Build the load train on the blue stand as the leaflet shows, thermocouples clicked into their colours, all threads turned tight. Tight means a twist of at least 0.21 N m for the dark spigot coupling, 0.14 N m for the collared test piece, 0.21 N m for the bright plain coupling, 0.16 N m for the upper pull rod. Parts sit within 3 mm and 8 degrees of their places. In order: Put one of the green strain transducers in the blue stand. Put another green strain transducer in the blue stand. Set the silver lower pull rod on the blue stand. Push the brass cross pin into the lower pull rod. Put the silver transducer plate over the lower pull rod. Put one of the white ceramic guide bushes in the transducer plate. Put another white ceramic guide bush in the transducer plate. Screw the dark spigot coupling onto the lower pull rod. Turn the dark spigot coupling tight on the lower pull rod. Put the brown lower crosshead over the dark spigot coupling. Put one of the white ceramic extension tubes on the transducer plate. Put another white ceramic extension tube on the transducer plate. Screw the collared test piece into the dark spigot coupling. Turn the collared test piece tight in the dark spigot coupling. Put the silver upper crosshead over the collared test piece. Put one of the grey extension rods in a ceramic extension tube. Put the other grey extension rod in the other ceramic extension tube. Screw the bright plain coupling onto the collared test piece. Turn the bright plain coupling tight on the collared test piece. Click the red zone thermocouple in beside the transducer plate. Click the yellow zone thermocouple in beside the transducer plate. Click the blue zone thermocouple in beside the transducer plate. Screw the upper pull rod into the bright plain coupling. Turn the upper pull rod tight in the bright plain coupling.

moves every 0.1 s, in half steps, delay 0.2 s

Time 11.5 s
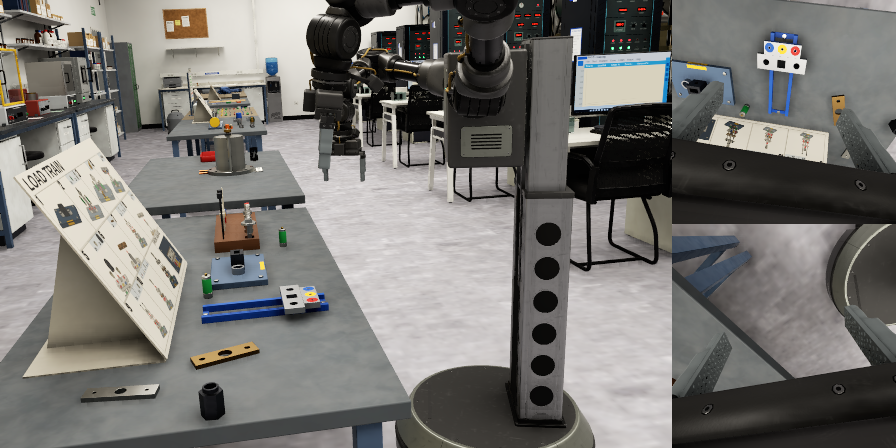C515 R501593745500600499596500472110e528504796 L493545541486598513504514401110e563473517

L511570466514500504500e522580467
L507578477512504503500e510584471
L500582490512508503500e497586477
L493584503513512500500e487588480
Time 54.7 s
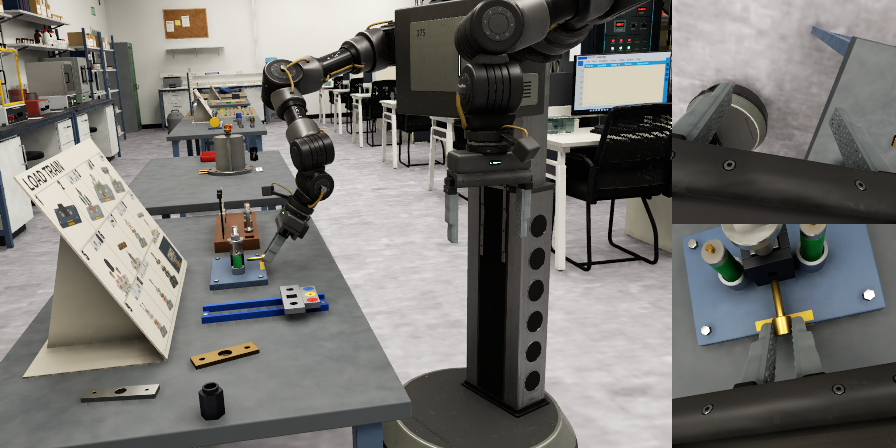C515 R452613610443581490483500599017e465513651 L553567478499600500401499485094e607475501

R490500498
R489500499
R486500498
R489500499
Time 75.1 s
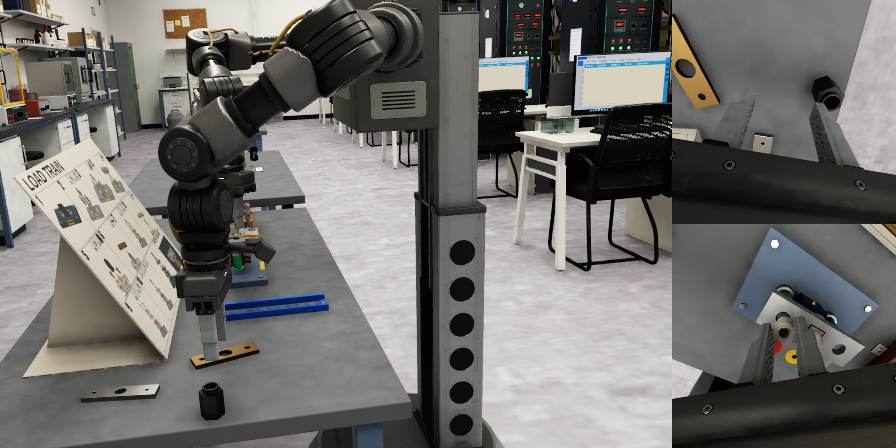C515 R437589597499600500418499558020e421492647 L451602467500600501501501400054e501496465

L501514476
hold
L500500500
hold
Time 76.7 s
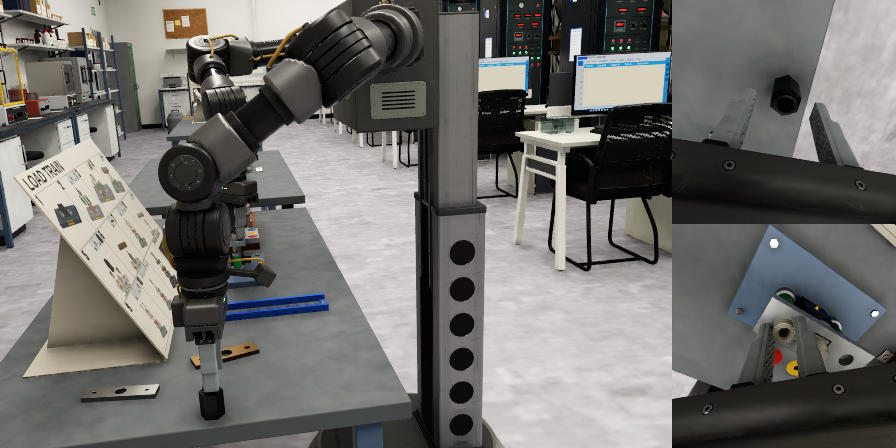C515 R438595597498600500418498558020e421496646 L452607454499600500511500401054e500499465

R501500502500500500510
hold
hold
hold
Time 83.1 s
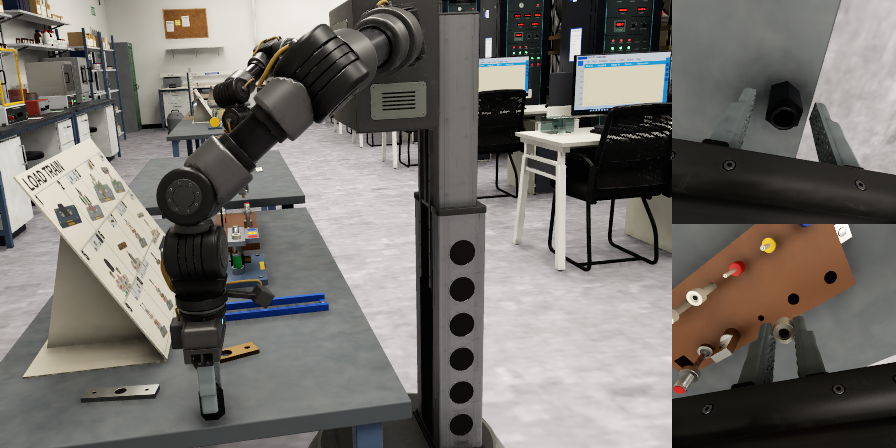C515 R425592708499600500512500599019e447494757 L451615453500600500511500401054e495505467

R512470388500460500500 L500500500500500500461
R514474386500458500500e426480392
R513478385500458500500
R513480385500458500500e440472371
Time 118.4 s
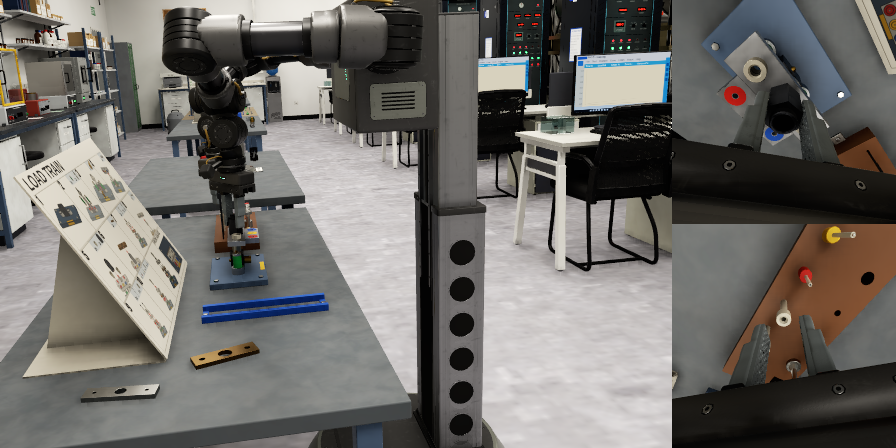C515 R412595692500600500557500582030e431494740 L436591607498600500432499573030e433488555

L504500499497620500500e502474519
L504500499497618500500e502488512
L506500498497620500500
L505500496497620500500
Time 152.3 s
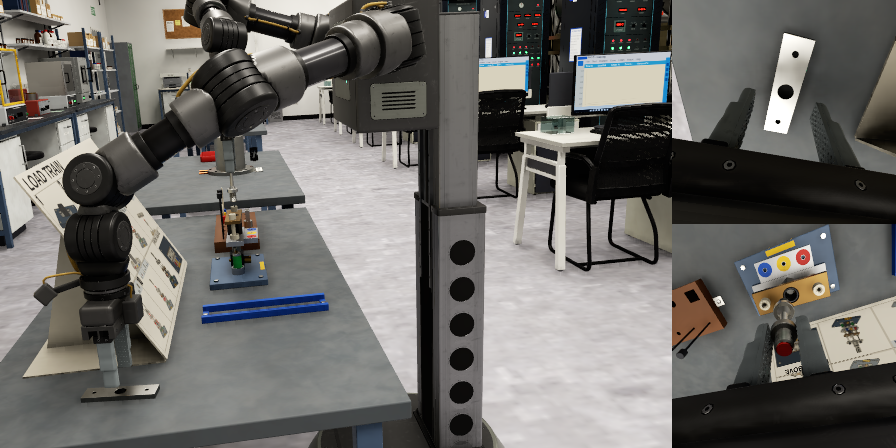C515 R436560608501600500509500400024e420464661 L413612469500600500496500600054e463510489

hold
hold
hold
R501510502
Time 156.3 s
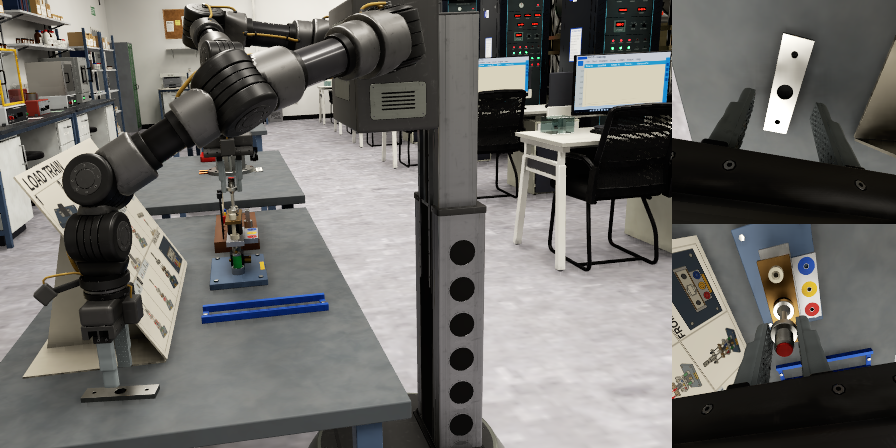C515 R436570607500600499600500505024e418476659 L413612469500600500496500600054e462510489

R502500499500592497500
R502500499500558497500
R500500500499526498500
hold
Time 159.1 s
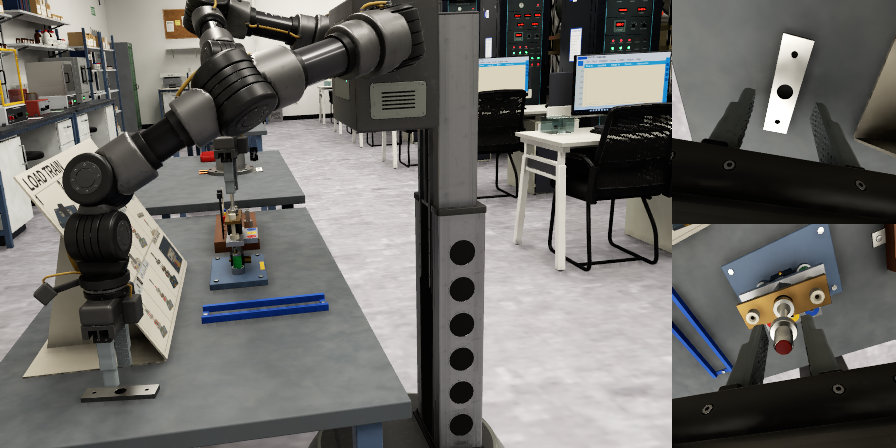C515 R436571607501600500488500599033e421467656 L413612469500600500496500600054e462510489

R501500502498376501500
R501500502500376500500e509478492
R498498501500376500500
R500500500500376500500
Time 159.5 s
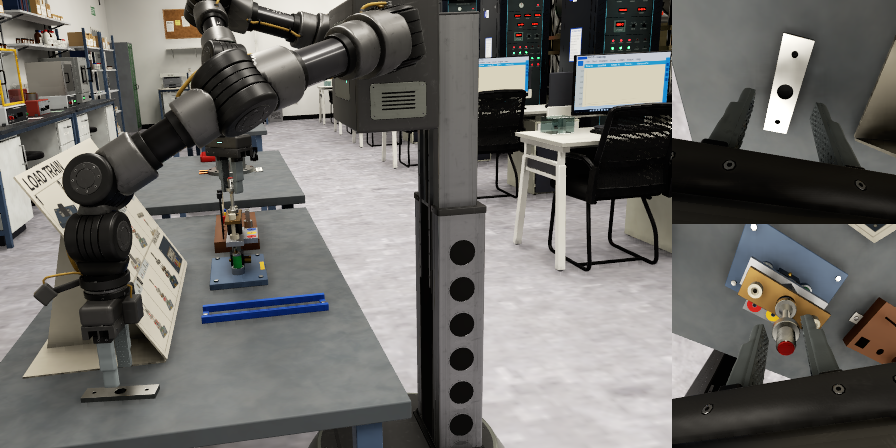C515 R436571607500600500422501563033e423463654 L413612469500600500496500600054e462510489

R500500500497378500500e514478486
R501500502497378500500e505494496
R500498500498378501500
R501500502500390500500
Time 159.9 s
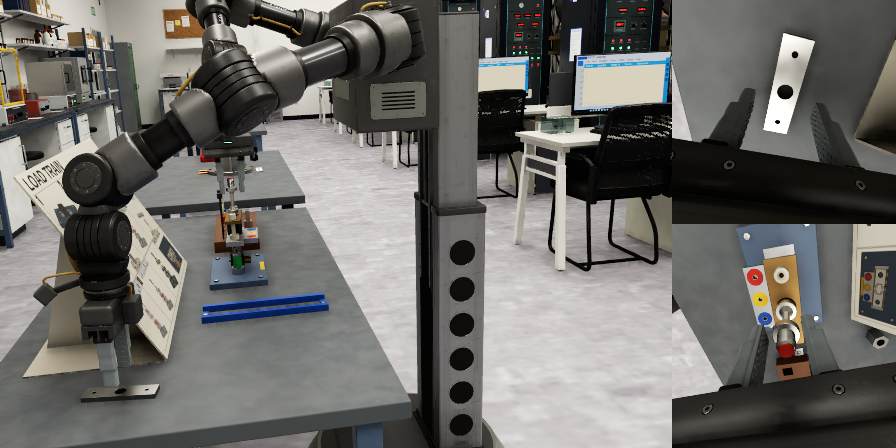C515 R436571607501600500402501479033e425459651 L413612469500600500496500600054e463510489

R498500501500416500500e503496497
R500500500500446500500e494512505
R500500500500472500500
R500500500500488500467e492510506
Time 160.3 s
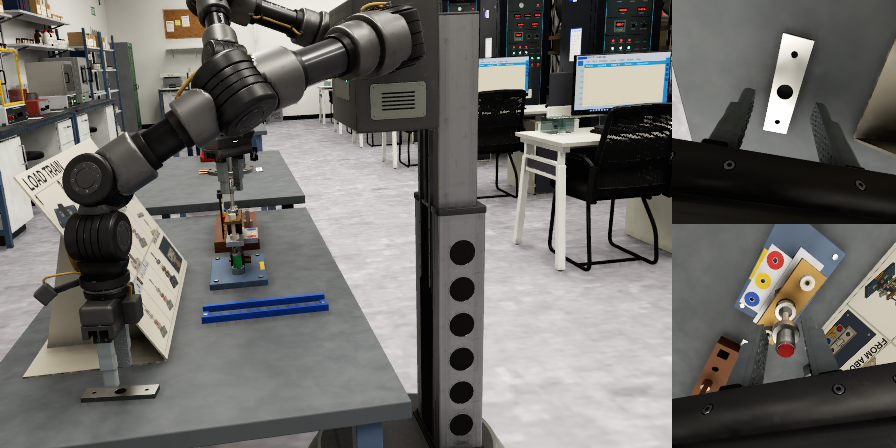C515 R436571607501600500444500417033e426458651 L413612469500600500496500600054e462510489

hold
hold
hold
R501500502500528500500
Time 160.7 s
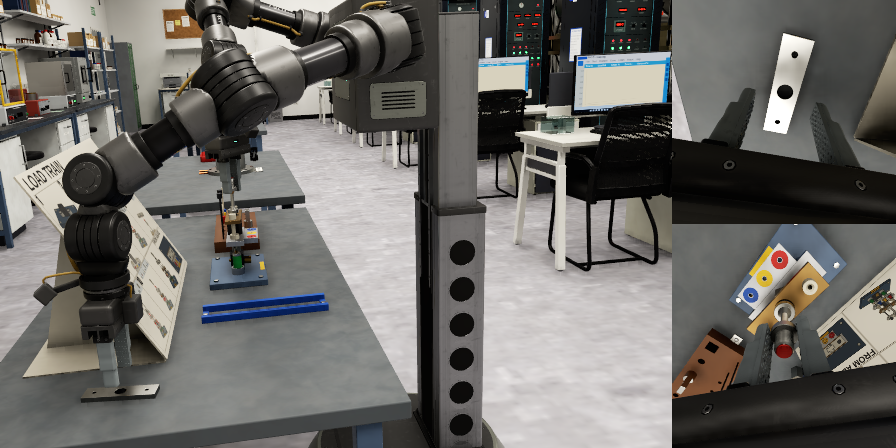C515 R436571607501600500455500410024e424460652 L413612469500600500496500600054e462510489

R501500502500574500500
R501500502500608500500
R498500501502620499500
R501500502502624499500e490518510
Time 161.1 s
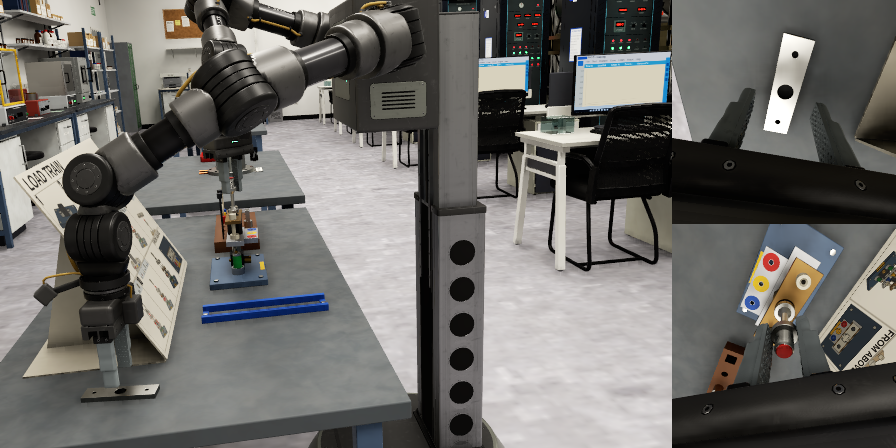C515 R436571607500600499428500430024e424461653 L413612469500600500496500600054e462510489

R501500502502624499500
R501500502502622499500
R501500502500622497500
R503500500500624497500e492518509
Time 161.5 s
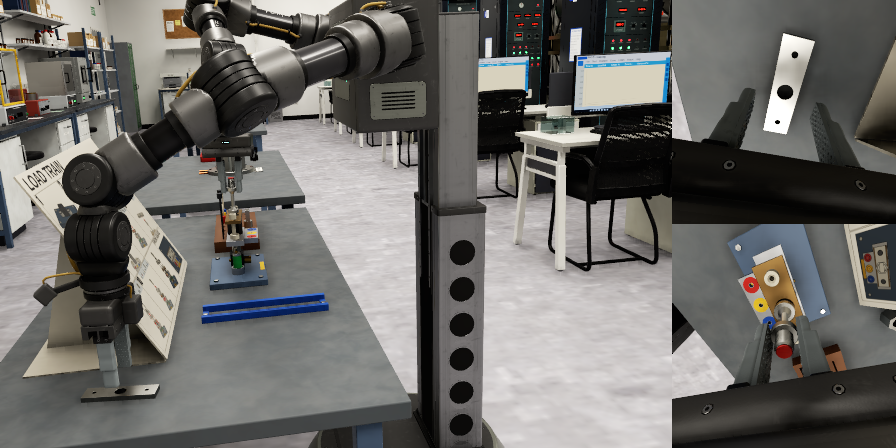C515 R436571607500600500401500511024e421466655 L413612469500600500496500600054e462510489

R503500500500622497500
R503500500502622499500
R503500500502624499500
R503498500500624497500e495520507
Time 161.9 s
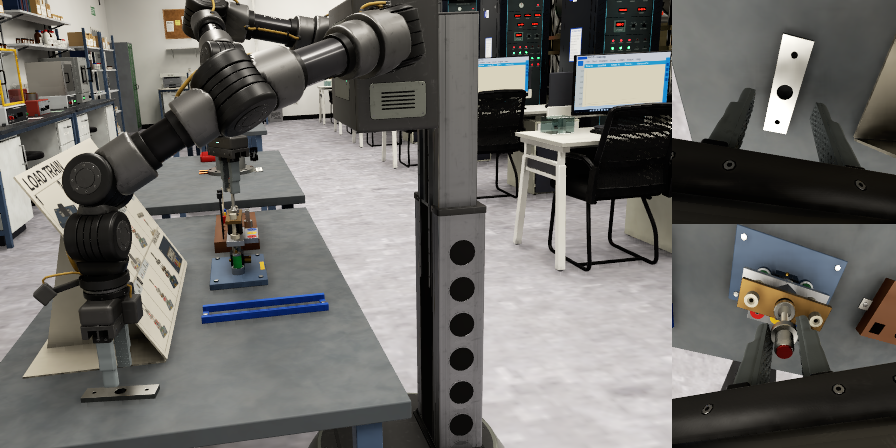C515 R436571607500600500445500584024e420470657 L412612469500600500496500600054e462510489

R501498502500624500500
R501498502500624500500
R501498502502624499500
R500498500502624499500e500506497
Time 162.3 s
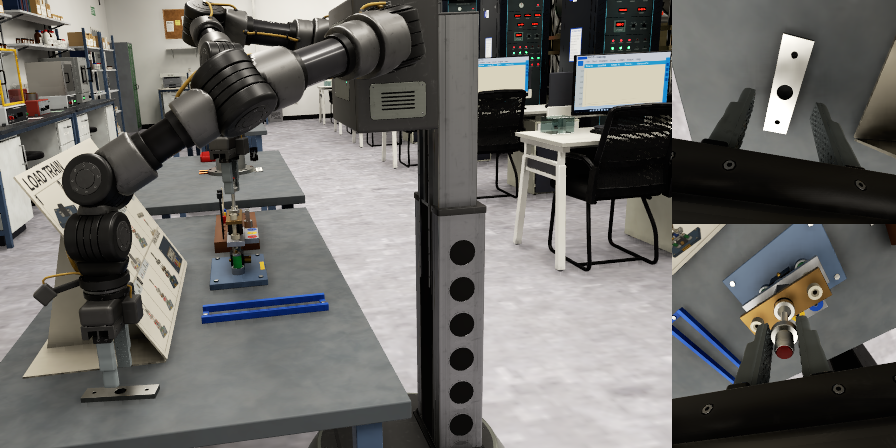C515 R436571607500600499530501595024e418474659 L412612469500600500496500600054e462510489

R500498500502622499500e503488495
R501500502502624499500
R503498500502622499500e497510503
R503498500500624497500e502492499
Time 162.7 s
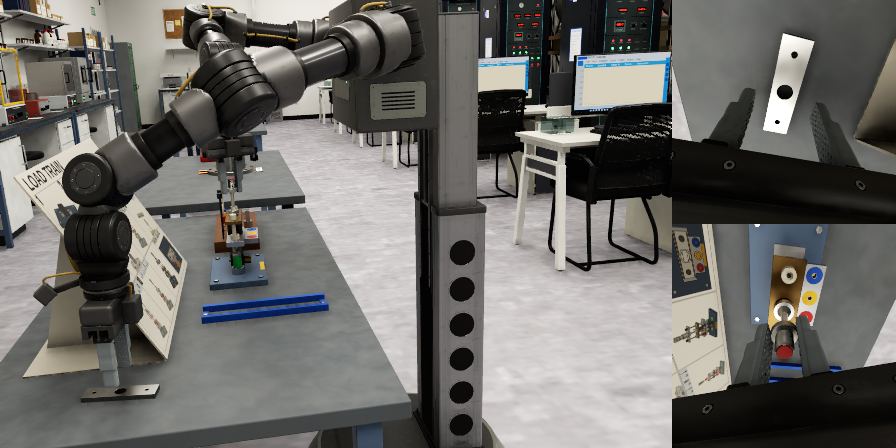C515 R436571607500600499588500547024e418476659 L412612469500600500496500600054e463510489

R503498500500622497500
R503498500500608497500e498504504
R503498500500584497500
R500498500500556497500
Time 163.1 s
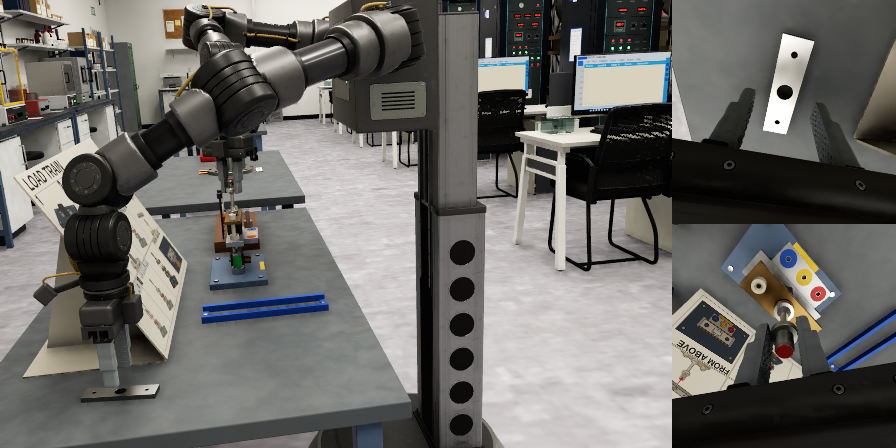C515 R436571607500600500588500453024e418476659 L413612469500600500496500600054e463510489

R500498500499528498500
R501498502499512498500
hold
hold
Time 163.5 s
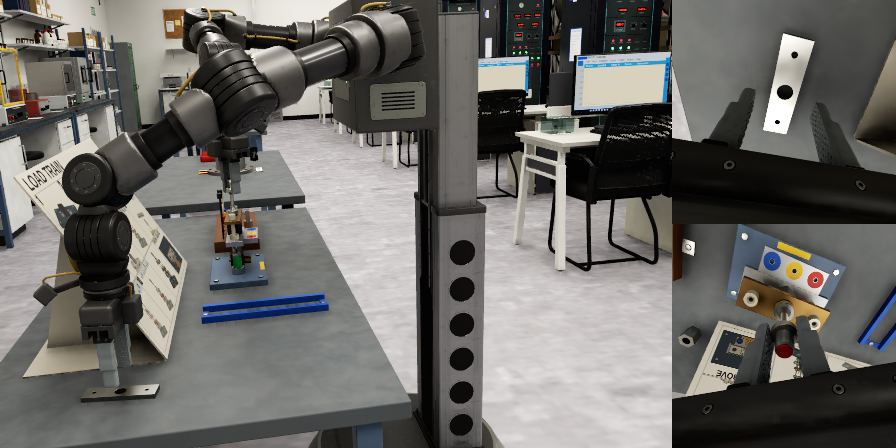C515 R436571607500600500567500426024e417478659 L413612469500600500496500600054e463510489

R502498499
hold
hold
hold
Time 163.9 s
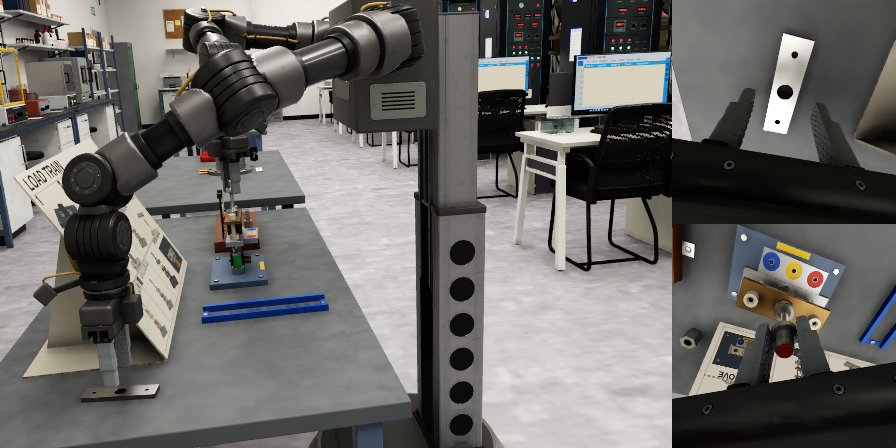C515 R436571607500600500566500425024e417479660 L413612469500600500496500600054e463510489

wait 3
R503496500500500500510
R503496500500500500509
hold
R500496500499500498500
hold
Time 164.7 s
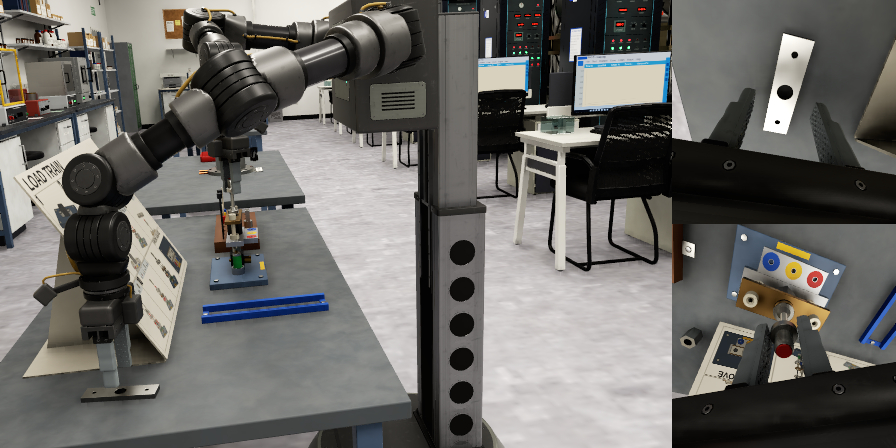C515 R436571607500600500566500425033e417478659 L413612469500600500496500600054e463510489

hold
R500502500500474500500
R500500500500426500500e503484495
R501500502498392501500
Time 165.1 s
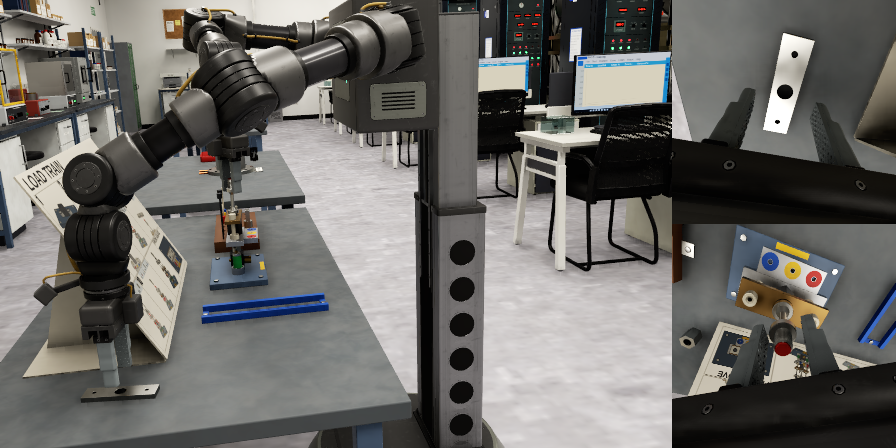C515 R436571607501600500566499425033e417478660 L413612469500600500496500600054e463510489

R501500502498380501500
R500500500498378501500e507478492
R500498500500376500500
R500498500500378500500
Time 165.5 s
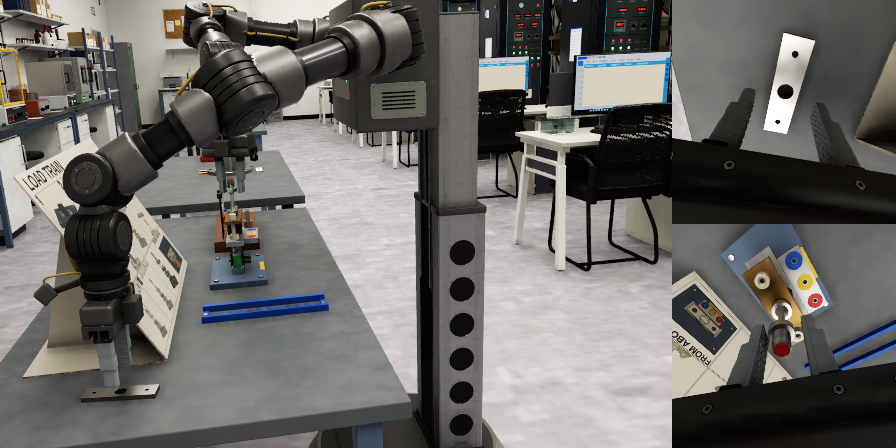C515 R436571607501600500598499481033e418475659 L413612469500600500496500600054e462510489

R502500499498378501500e508478491
R500500500498376501500
R501498502498376501500
R501500502500376500500
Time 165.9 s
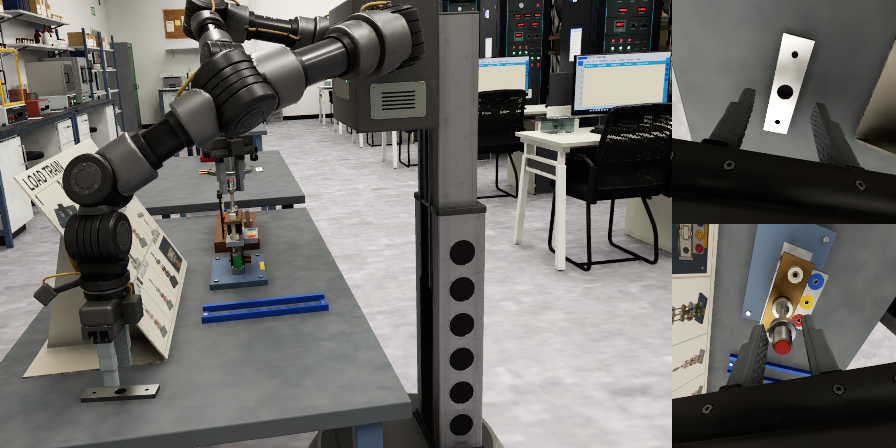C515 R436571606500600500569500572033e419471657 L413612469500600500496500600054e462510489

R500500500500378500500e510476490
R498500501498378501500
R500498500498378501500
R500500500500378500500e511478488
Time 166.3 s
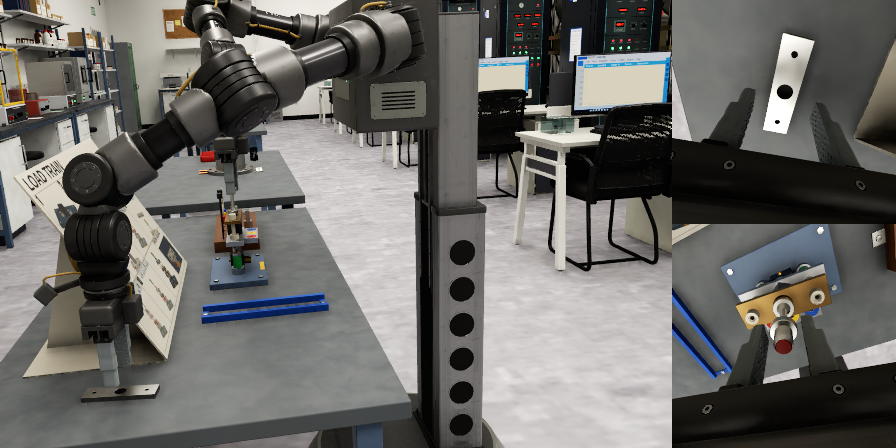C515 R436571607501600500488500599033e421466655 L413612469500600500496500600054e462510489

R500500500500378500500
R500498500497376500500
R500498500497378500500e512478490
R500500500498378501500
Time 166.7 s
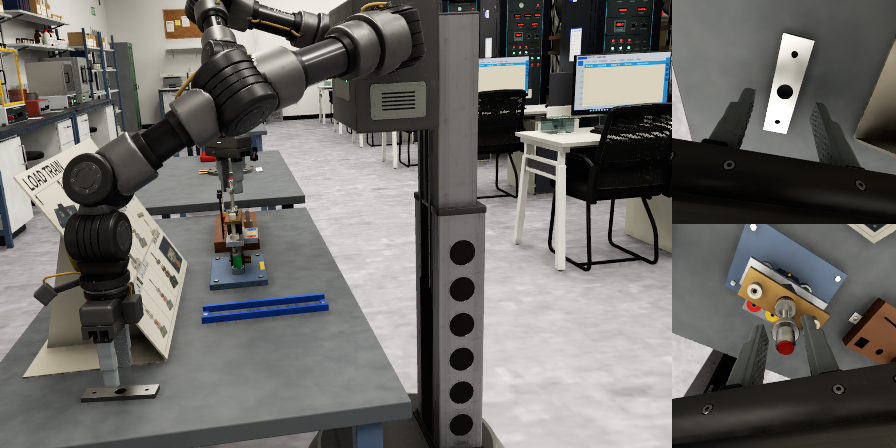C515 R436571607500600500422500563033e423462653 L413612469500600500496500600054e463510489

R501500502500378500500e503496495
R501500502500378500500
R500500500500376500500e498500501
R498500501498390501500e495506507
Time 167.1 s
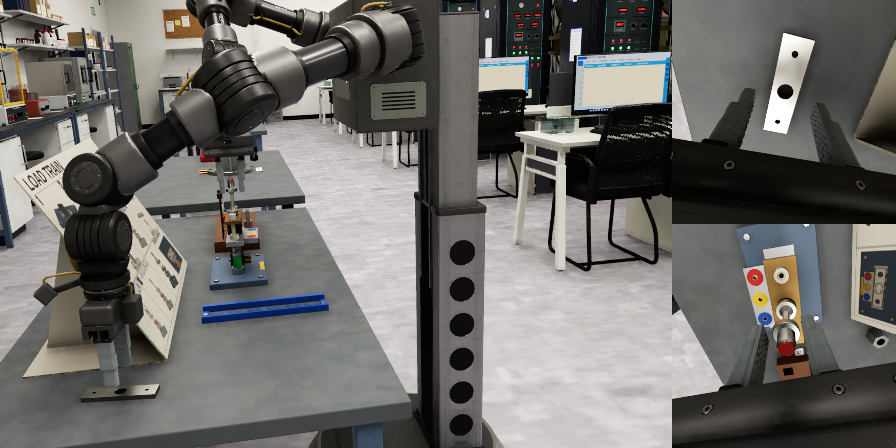C515 R436571607500600500402500480033e425459651 L413612469500600500496500600054e463510489

R500500500498416501500
R501500502500446500500
R501498502500472500500
R500500500500488500467
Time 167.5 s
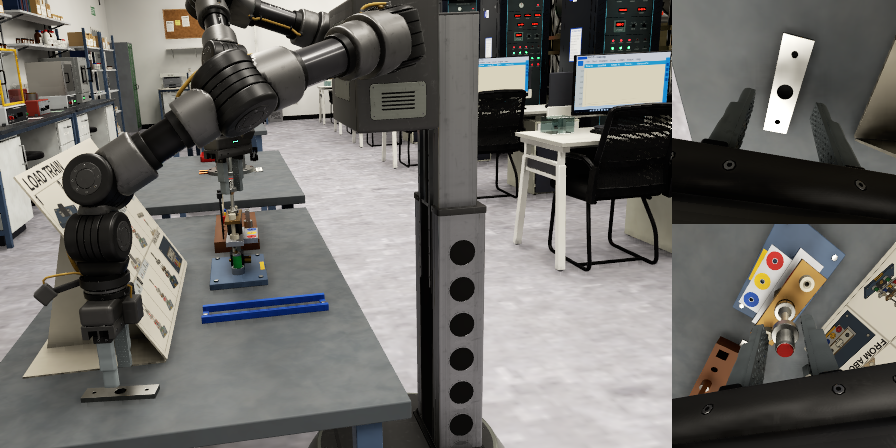C515 R436571607500600499448500415033e425459652 L413612469500600500496500600054e463510489

R500500500
hold
hold
hold
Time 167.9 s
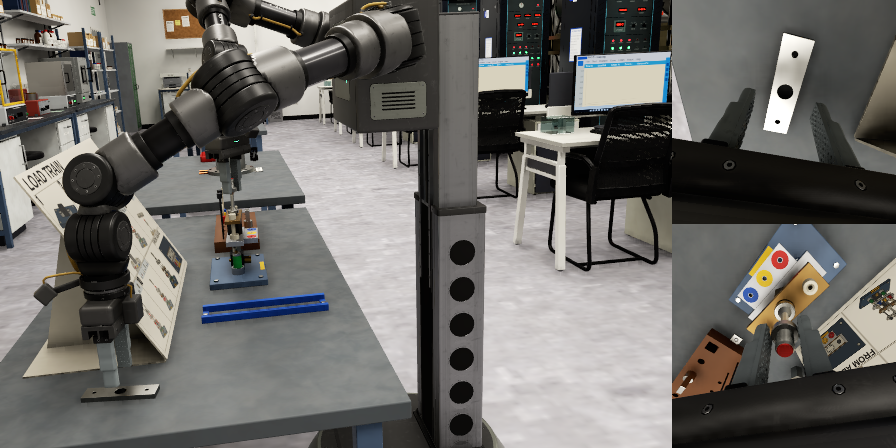C515 R436571607500600500456500410025e425459651 L413612469500600500496500600054e463510489

hold
R500500500500528500500
R500500500500574500500
R501500502502610499500
R501500502500620497500
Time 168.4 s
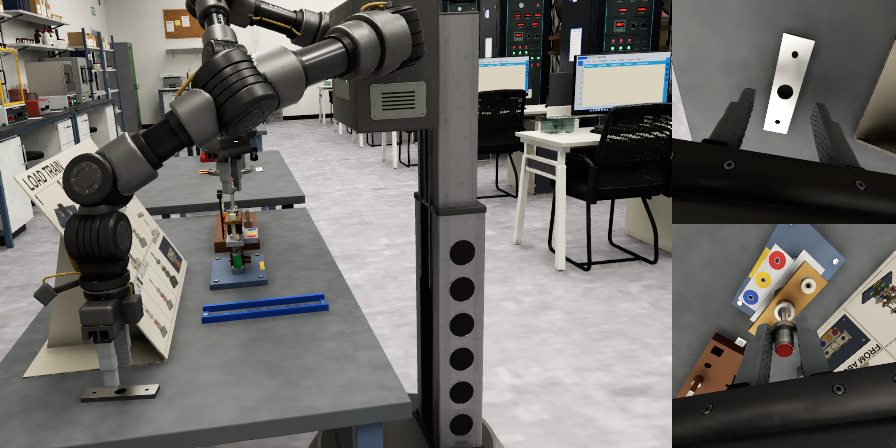C515 R436571606500600500443500418024e425459651 L413612469500600500496500600054e463510489

R501500502500622497500e490518510
R501500502502624499500
R503500503502624499500
R504500502502622499500
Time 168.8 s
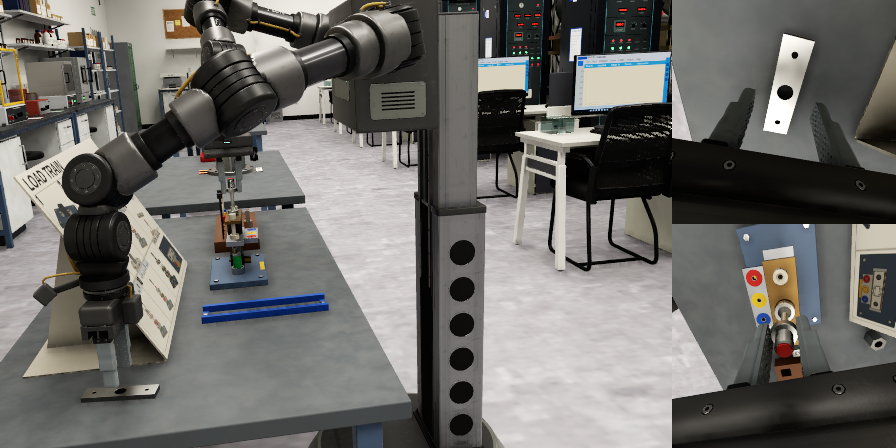C515 R436571606500600499401500489024e423463654 L412612469500600500496500600054e463510489

R503500500500624497500
R503500500500622497500e492520509
R501500502500624497500
R503500500500624497500
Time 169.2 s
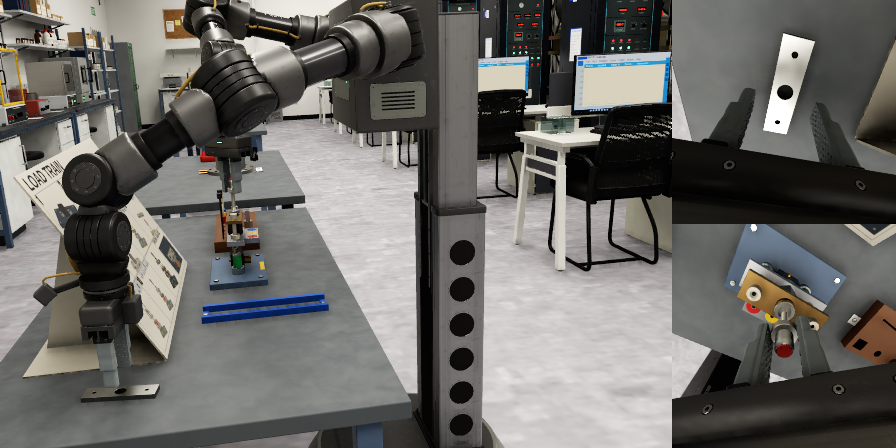C515 R436571607500600500421500561024e421468656 L413612469500600500496500600054e463510489

R500500500502622499500
R500500500502622499500e495516504
R501500502502622499500
R501500502502624499500
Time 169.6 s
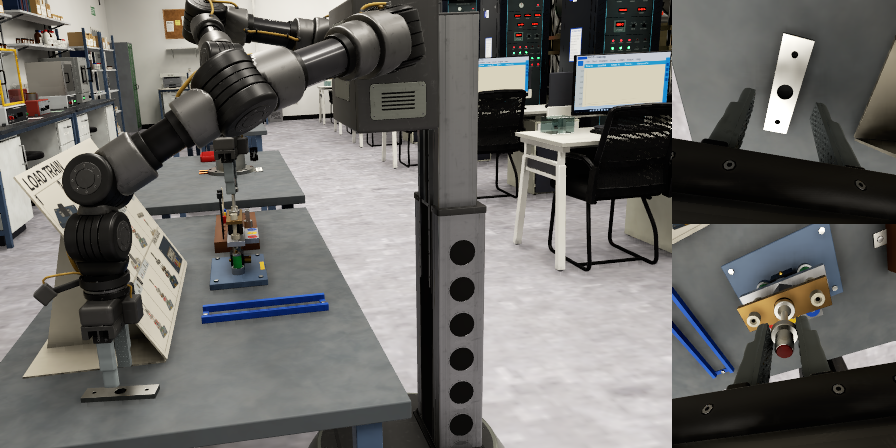C515 R436571607501600499508500600024e419473658 L413612469500600500496500600054e463510489

R501500502502624499500
R501500502502624499500e500508497
R503500500503622497500e504492492
R503500500503624497500
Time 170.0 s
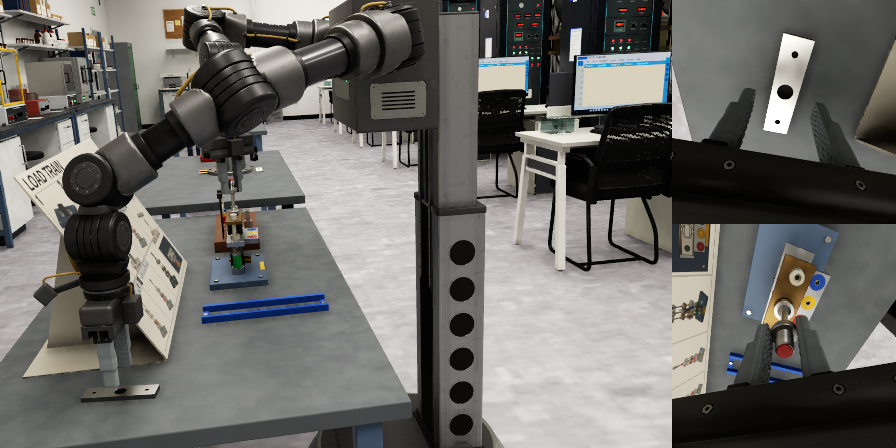C515 R436571607500600499582501557024e418477660 L413612469500600500496500600054e462510489

R503500500500622497500e497510505
R501500502500622497500e498504504
R501500502500610497500e502492499
R503500500500584497500
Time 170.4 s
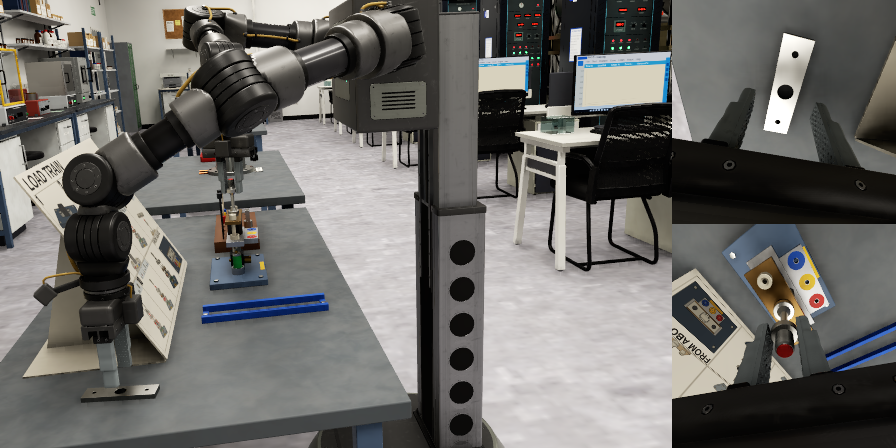C515 R436571607500600499596500473024e418477659 L413612469500600500496500600054e462510489

R502498499500554497500
R502498499499528498500
R500498500499512498500
hold
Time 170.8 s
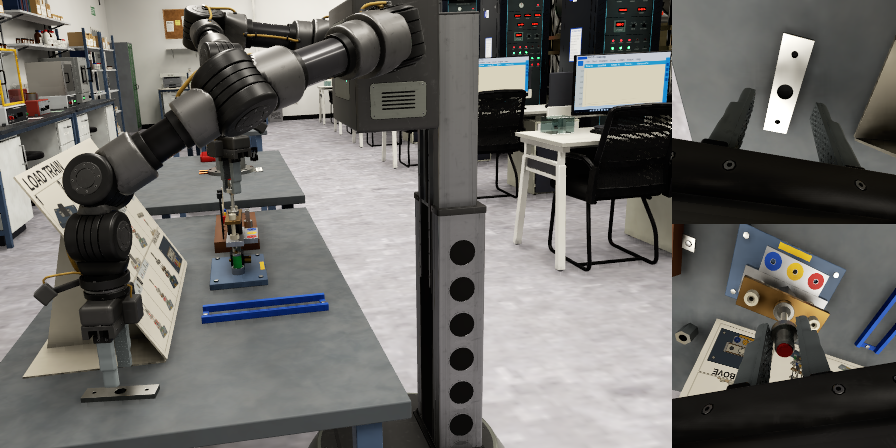C515 R436571607500600500569500427024e418477659 L413612469500600500496500600054e462510489

hold
R502498499500500500500
hold
R502498499500500500510
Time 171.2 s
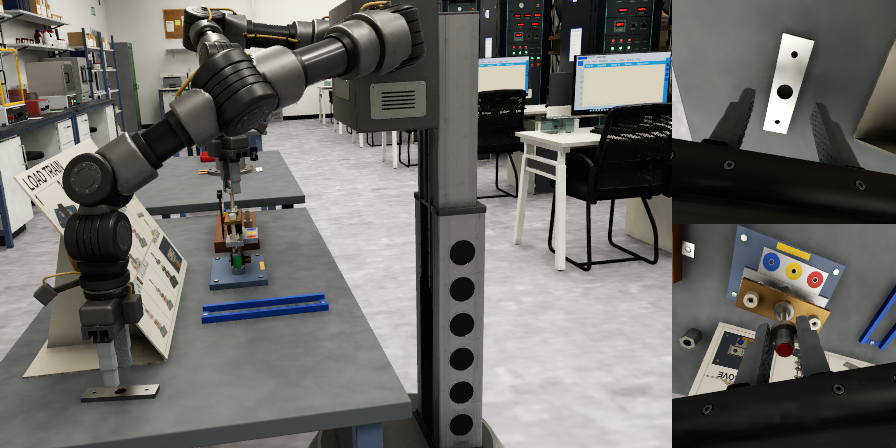C515 R436571607501600500566499425024e417478659 L413612469500600500496500600054e462510489

R500498500499500498509
hold
hold
R501502502500492500500
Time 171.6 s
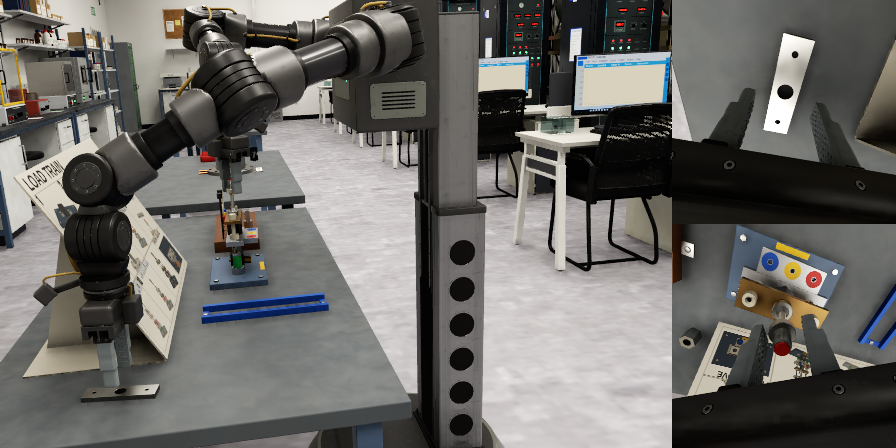C515 R436571606501600500566499425034e418477659 L413612469500600500496500600054e462510489

R500500500498452501500e503486497
R502500499498406501500
R500498500498382501500
R501500502500376500500e507478492
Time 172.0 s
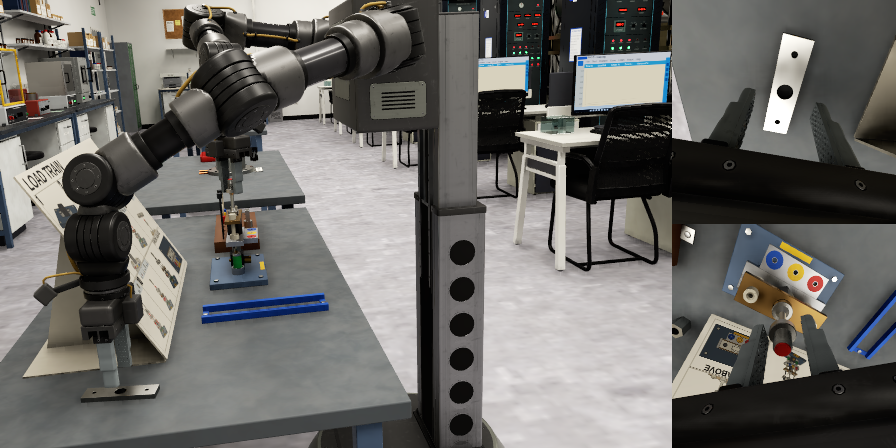C515 R436571607501600499581499442033e418477659 L413612469500600500496500600054e462510489

R500500503498378501500
R500500500498378501500
R500500500498376501500e510476487
R500500500498376501500
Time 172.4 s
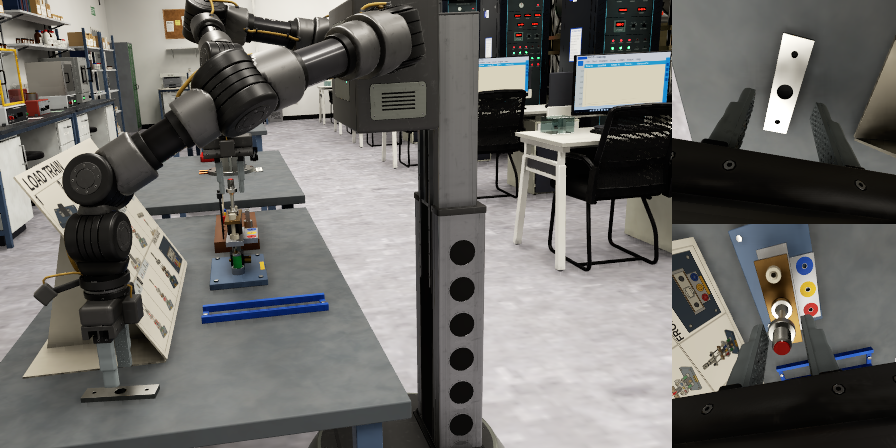C515 R436571607501600499597499525033e419472658 L413612469500600500496500600054e463510489

R501498502498376501500
R500498500498378501500
R500500500498378501500e512480486
R500500500498378501500
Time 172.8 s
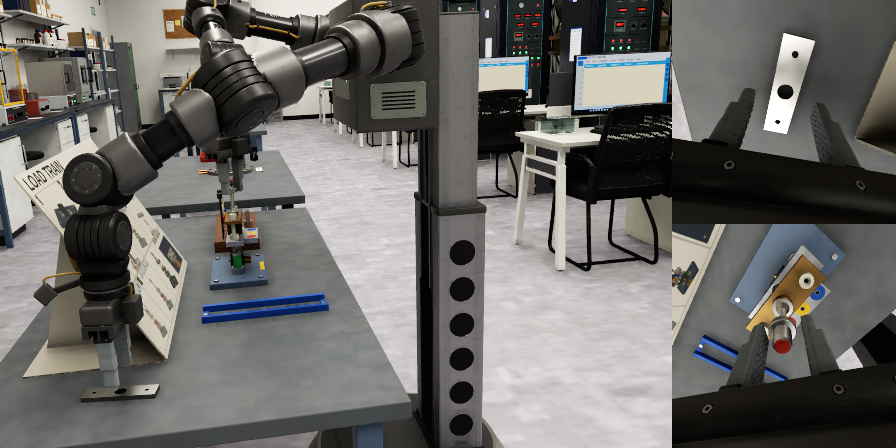C515 R436571607501600499551500586033e420468656 L413612469500600500496500600054e462510489

R501500502498378501500
R501500502500376500500e511478488
R500498500500376500500
R500498500498378501500
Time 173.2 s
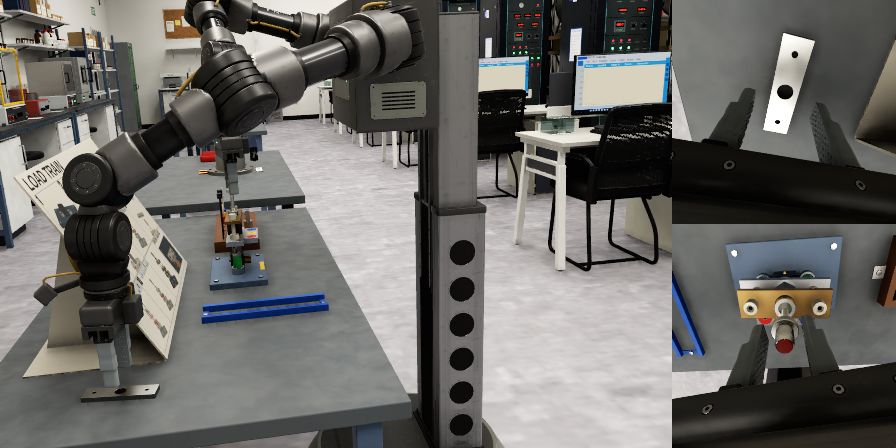C515 R436571607501600499467501594033e422464654 L413612469500600500496500600054e462510489

R500500500498376501500e513478487
R498500501498376501500e505492496
R500500500498376501500
R501500502500378500500
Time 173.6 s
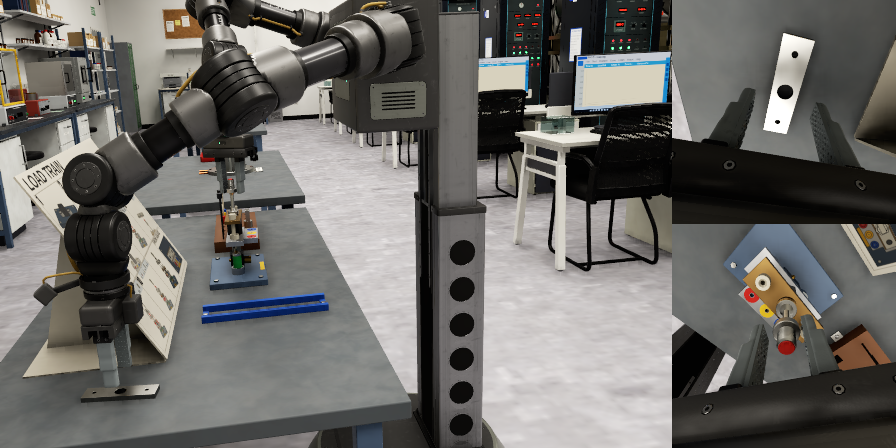C515 R436571607501600500403501523033e425459651 L413612469500600500496500600054e462510489

R501500502500376500500e498502501
R500500500500380500500
R500500500498404501500
R498498501498430501500
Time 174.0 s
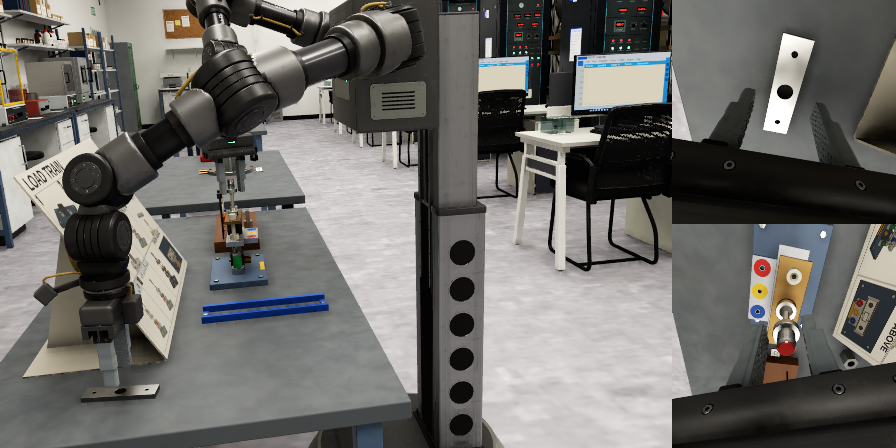C515 R437571607501600500420500440033e426458651 L413612469500600500496500600054e463510489

R501500502500458500500e498502501
R502500499502482499467
R500500500
R500500500500500500500
